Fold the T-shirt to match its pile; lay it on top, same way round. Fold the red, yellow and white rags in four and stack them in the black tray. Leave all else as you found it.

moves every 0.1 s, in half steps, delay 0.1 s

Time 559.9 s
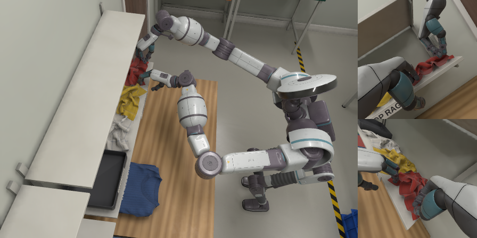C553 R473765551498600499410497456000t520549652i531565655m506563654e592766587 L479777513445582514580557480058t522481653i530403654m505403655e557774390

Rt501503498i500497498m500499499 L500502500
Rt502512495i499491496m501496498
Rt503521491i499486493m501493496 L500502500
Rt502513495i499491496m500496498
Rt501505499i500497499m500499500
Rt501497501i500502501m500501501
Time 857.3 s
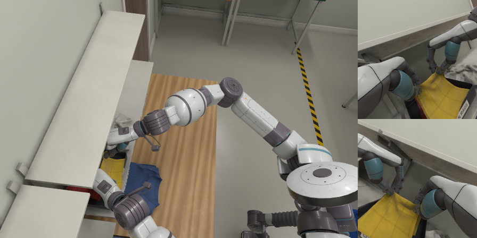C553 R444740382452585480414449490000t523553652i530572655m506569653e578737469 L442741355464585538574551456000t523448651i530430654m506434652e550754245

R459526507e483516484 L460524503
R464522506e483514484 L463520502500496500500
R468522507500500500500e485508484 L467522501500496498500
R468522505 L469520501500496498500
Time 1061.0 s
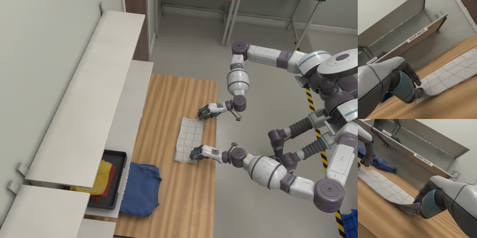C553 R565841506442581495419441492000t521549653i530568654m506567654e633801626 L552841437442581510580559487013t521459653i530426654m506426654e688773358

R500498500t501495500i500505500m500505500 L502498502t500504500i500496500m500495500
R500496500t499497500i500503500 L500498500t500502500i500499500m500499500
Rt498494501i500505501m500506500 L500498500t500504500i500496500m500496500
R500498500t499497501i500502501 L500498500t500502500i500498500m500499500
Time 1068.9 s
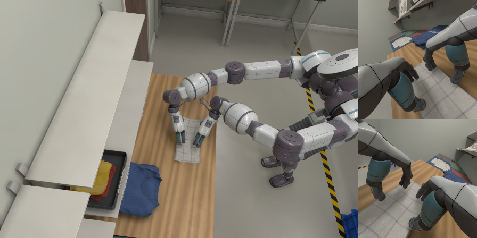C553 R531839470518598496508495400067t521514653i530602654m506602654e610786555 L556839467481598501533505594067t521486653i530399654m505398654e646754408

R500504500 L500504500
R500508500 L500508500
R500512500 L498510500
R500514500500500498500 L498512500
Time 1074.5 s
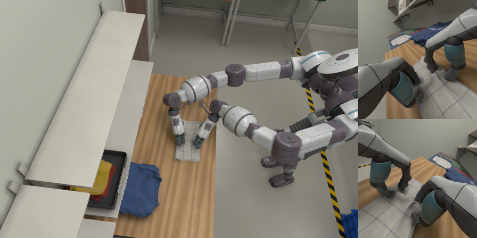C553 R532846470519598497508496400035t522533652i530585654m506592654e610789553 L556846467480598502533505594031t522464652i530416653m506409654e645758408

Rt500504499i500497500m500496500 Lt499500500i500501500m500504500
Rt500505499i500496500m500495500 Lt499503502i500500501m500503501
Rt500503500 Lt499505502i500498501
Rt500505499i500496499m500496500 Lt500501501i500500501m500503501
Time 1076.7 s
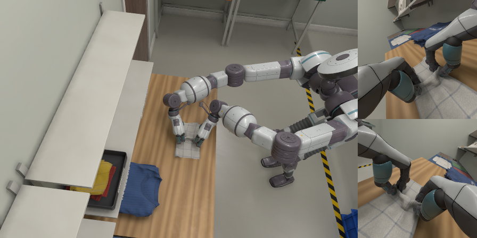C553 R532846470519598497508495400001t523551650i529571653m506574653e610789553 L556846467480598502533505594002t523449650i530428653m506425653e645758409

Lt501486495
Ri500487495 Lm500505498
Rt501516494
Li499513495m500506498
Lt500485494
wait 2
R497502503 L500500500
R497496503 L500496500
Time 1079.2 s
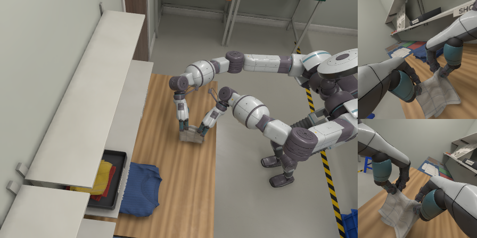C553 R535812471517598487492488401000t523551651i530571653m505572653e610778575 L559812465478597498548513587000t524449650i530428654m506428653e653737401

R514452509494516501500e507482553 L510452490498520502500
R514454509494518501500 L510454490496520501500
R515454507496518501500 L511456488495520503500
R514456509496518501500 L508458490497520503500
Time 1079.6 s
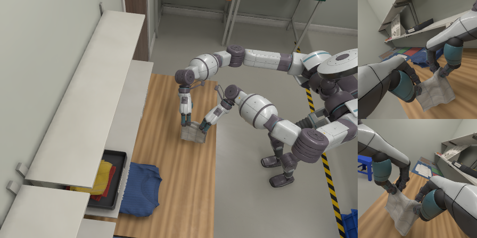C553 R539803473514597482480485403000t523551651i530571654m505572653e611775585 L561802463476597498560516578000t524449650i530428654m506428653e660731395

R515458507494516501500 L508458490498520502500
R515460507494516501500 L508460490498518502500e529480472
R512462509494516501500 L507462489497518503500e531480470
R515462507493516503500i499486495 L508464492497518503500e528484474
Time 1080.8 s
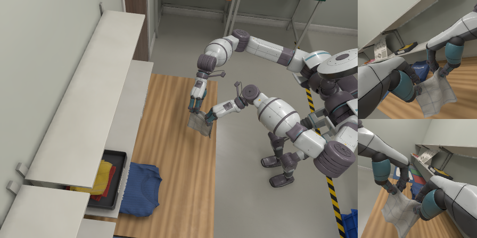C553 R548779476500595468448473419000t522551651i530572654m506572653e619763608 L565778457468595502584528546000t524449650i530428654m506428653e677728377

R515462505495516505500 L506464491499518504500m500504499
R515458505495516503500 L504460491497518503500
R515458505495516503500 L502458490499518506500
R516458504495514505500 L502458490499518506500t500484494e522514474
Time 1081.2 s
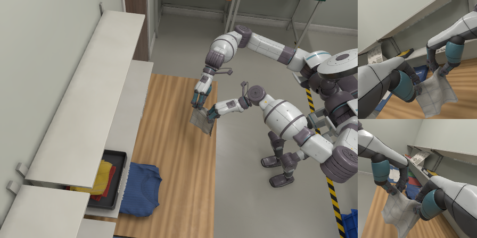C553 R552770476493593465439468427000t522551651i530572654m506572653e621758612 L566770456465594505589532534000t524449650i530428654m506429653e682727372

R516456502497514505500 L502456490499518506500i499514495m501504498e518524473
R516452504497516503500 L500454490499518506500e517518477
R516452502497516503500 L500452490499518506500i499515495m500505498e521508480
R516450504497514505500 L502450490501516506500e524498483
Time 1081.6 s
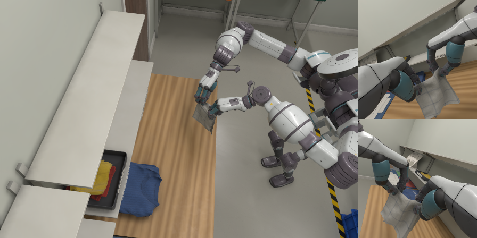C553 R554761476488592464433465434000t522551651i530572654m506572653e623754614 L566761455462592507591535523000t524448651i529428654m506429653e685730368

R516450502497514505500 L502448490501516506500t500484494e524498483
R516446502495516505500 L502446492499518506500i500515494e522498484
R516446502497516505500 L500448490499518506500t500483493e522496486
R516446502497514505500 L500448490501518506500
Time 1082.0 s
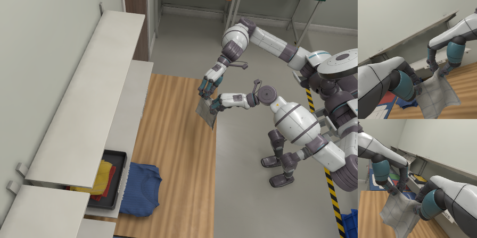C553 R558749477479590463427460444000t522551651i530572654m506572653e624747615 L567749453459590512591540509000t524449651i530428654m505429653e691729365

R515452499497512505500e507470497 L500450492501516506500e511510488
R510456500499512506500 L500456492501514504500e500524490
R508466500499508504500 L498466491501510504500
R506478499500506502500 L497478493502508502500
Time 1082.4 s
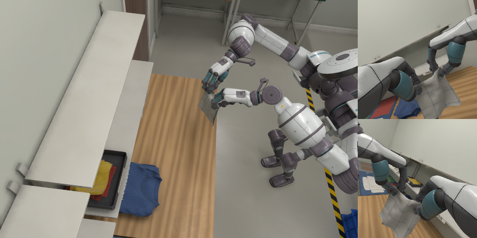C553 R560739476473589463424456451000t522551651i530572654m506572653e625741614 L567739452457589516590543500000t524449651i530428654m505429653e692732363

R502490502
L498496498
R500500502
hold
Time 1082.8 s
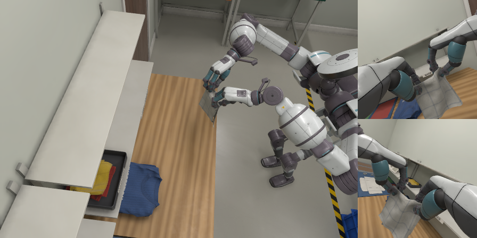C553 R560738476472589464424456452000t522551651i530572654m506572653e626740614 L567737452457589518590544498000t524449651i530428654m505429653e692732362

hold
hold
hold
hold
hold
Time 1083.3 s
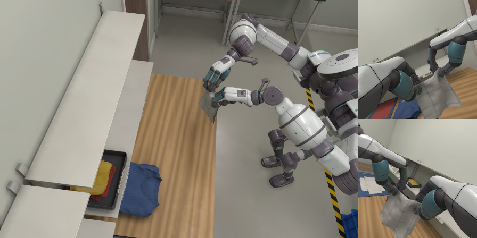C553 R560738476472589464424456452000t522551651i530572654m506572653e626740614 L567737452457589518590544498000t524449651i530428654m505429653e692732362

hold
hold
hold
hold
hold
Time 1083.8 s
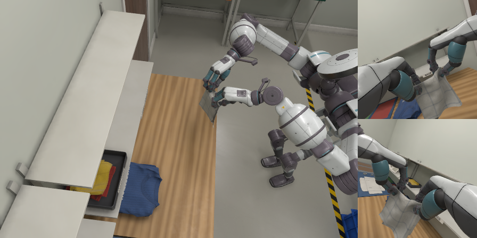C553 R560738476472589464424456452000t522551651i530572654m506572653e626740614 L567737452457589518590544498000t524449651i530428654m505429653e692732362

B501501500
B502503499
B503505499
B504507498
B505509497
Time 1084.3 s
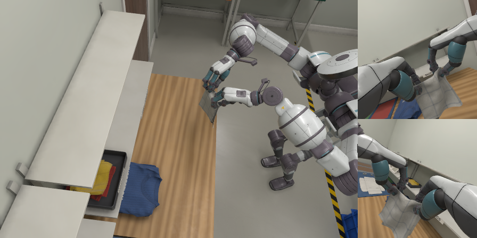C553 R560738475472589464424456453000t522551651i530572654m506572653e625740613 L566737451457589518590544498000t524449651i530428654m505429653e692732361

B506512496
B508514496
B509516496
L497502495 B510518496
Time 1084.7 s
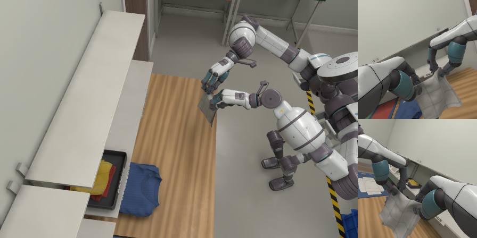C553 R558738472471589464423456454000t522551651i530572654m506572653e625740609 L564737447457589518590544497000t524449651i530428654m505429653e689732357

B511520495
B512521494
B513523493
B514525492
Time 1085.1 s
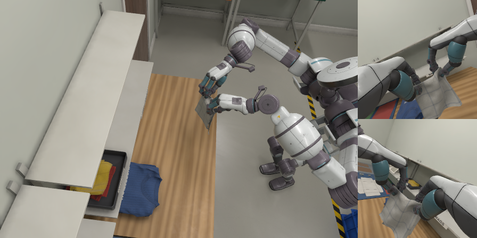C553 R554738464470589464422456455000t522551651i530572654m506572653e623740600 L559737440458589519590544495000t524449651i530428654m505429653e682732346

B515527492
B515529492
B516530492
B517531491
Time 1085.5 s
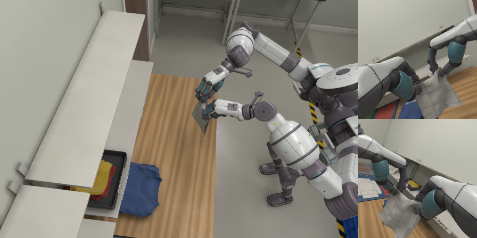C553 R549738456470589465421456457000t522551651i530572654m506572653e622740590 L554738431458589520590544493000t524449651i530428654m505429653e674732335

B519532491
B519534490
B520535490
B520536490
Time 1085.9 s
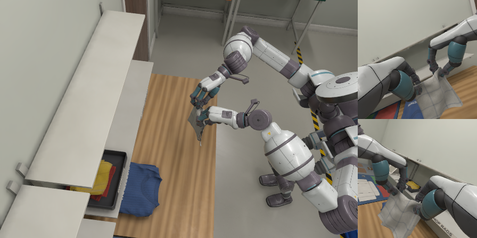C553 R543738446469589466420456459000t522551651i530572654m506572653e620740578 L547738422459589521589544490000t524449651i530428654m505429653e664732322

B521537490
B521538489
B521539489
B522539489
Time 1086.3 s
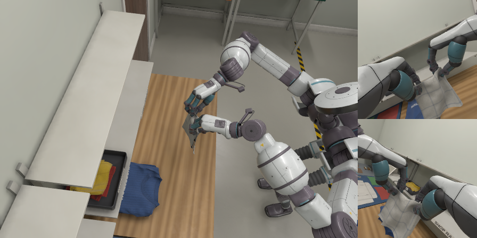C553 R537738437468589467419456461000t522551651i530572654m506572653e617740568 L540737412460589522589544488000t524449651i530428654m505429653e656732311

B522540489
B523540489
B523540489
B523541488
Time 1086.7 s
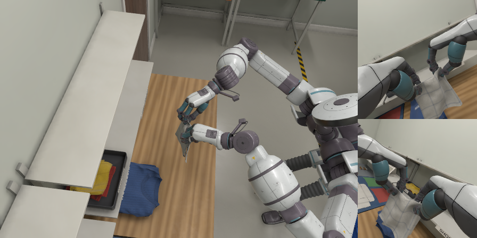C553 R527738424466589468417456465000t522551651i530572654m506572653e613740550 L530737399460589524589544485000t524449651i530428654m505429653e640732291

B522541488
B522540488
B523540489
B523540489
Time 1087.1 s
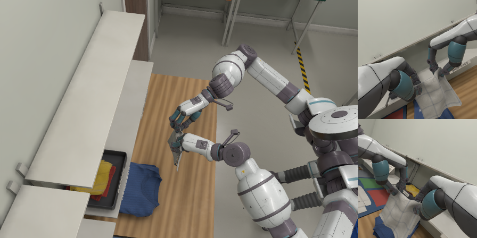C553 R520738414465589469416456467000t522551651i530572654m506572653e610740540 L522737389461589525588544482000t524449651i530428654m505429653e631732280

B522540489
B521539489
B521538489
B521537489
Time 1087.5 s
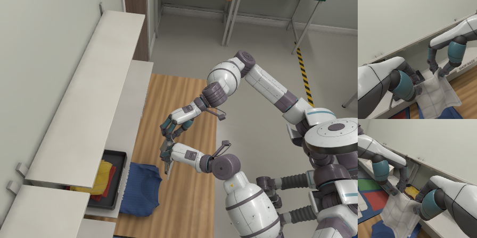C553 R510738402464589471415456470000t522551651i530572654m506572653e604740523 L511738377462589527587544479000t524449651i530428654m505429653e614732263

B521537490
B520536490
B519535490
B519533491
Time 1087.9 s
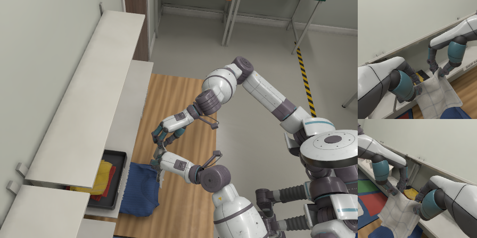C553 R502738393464589472414456473000t522551651i530572654m506572653e599740510 L502738368463589528587544476000t524449651i530428654m505429653e601732250

B518532491
B517531491
B516530491
B516528492
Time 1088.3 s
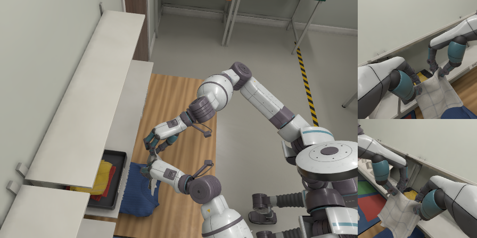C553 R496738386463589473414456475000t522551651i530572654m506572653e596740502 L495738361464589529586544474000t524449651i530428654m505429653e593732242

B515526493
B513524494
B512522494
B512521494
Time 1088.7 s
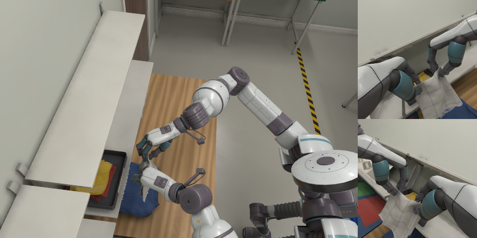C553 R489738379462589474413456477000t522551651i530572654m506572653e591740492 L487738354464589529585544472000t524449651i530428654m505429653e581732232

B511519494
B509517495
B508515496
B507513497
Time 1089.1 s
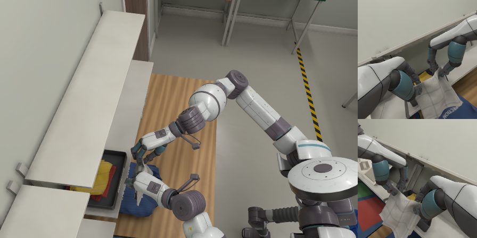C553 R485738375462589474413456478000t522551651i530572654m506572653e589740487 L483738350465589530585544471000t524449651i530428654m505429653e576732227

R502500502 B506511497
B505509497
B504507498
B502504499
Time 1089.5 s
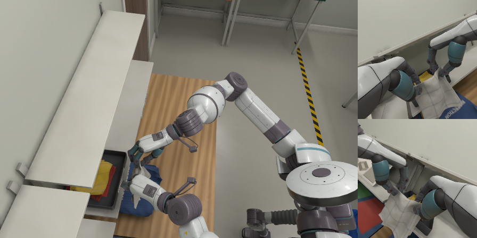C553 R482738373462589474413456479000t522551651i530572654m506572653e587740483 L480738348465589530585544470000t524449651i530428654m505429653e571732223

hold
hold
hold
hold
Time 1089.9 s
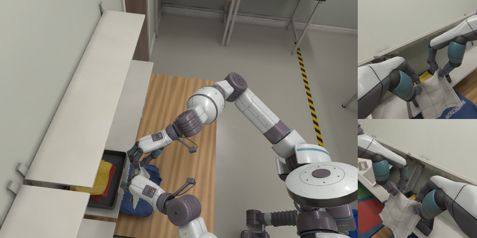C553 R482738373462589474413456479000t522551651i530572654m506572653e587740483 L480737348465589530585544470000t524449651i530428654m505429653e571732223

hold
hold
hold
hold
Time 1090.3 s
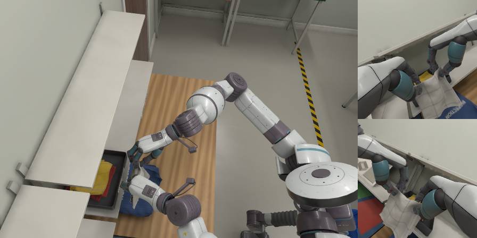C553 R482738372462589474413456479000t522551651i530572654m506572653e587740482 L480738347465589530585544470000t524449651i530428654m505429653e571732223

R500500500 L500500500
R500500500
hold
hold
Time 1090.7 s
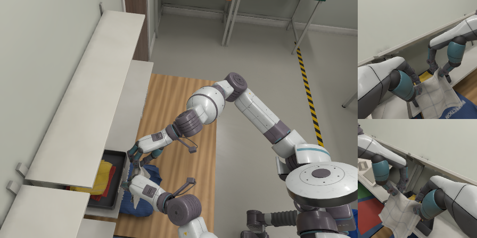C553 R482738372462589474413456479000t522551651i530572654m506572653e587740482 L480738348465589530585544470000t524449651i530428654m505429653e571732223

hold
hold
hold
hold
L498500500
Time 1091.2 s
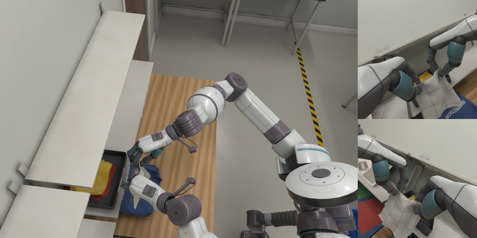C553 R482738372462589474413456479000t522551651i530572654m506572653e587740482 L480738348465589530585544470000t524449651i530428654m505429653e571732223

R495498503 L494496501
R488494506500498502500 L487492503500500502500
R480488508499496504500 L476490507501502504500
R471486512499496504500 L467488509501502504500
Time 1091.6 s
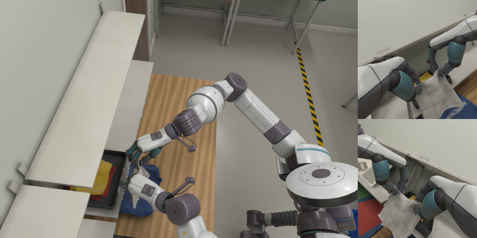C553 R480737373461588474413455478000t522551651i530572654m506572653e587740482 L479736348464588530584545469000t524449651i530428654m505429653e570732224

R464486514499496504500 L461488510501502504500
R460488514499494506500 L457488511501500504500
R456494515499494506500e491506494 L453494510503500507500e487498520
R451500516499496506500e490506492 L450498511503500507500
